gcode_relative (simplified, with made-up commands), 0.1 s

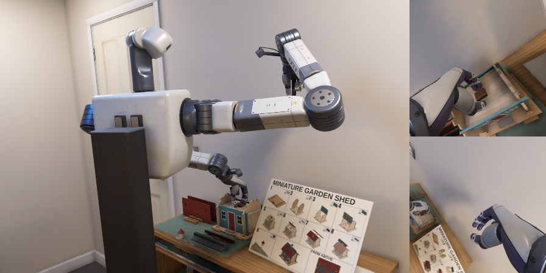R 364 -424 588, 0 0 -100, 100 0 0, 14, tips 15 32 124, 23 61 126, 6 61 125, -10 40 66, -21 39 59. L 472 -172 130, -1 -1 -100, -91 41 1, 33, tips 15 -23 125, 24 -71 125, 6 -71 125, -10 -40 63, -22 -40 55. Base. Camera -943 -630 668, 91 39 -15, 38 -92 -7

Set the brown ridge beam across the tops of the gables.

T1 G91 G1 X0.0 Y0.0 Z0.0 A0.0 B0.0 C0.0 S14.4
T2 G91 G1 X-5.8 Y2.6 Z9.7 A0.0 B-0.2 C0.0 S32.1
T2 M100 (index) -1.0 0.4 0.0
T2 M100 (ring) 0.1 -0.1 1.4
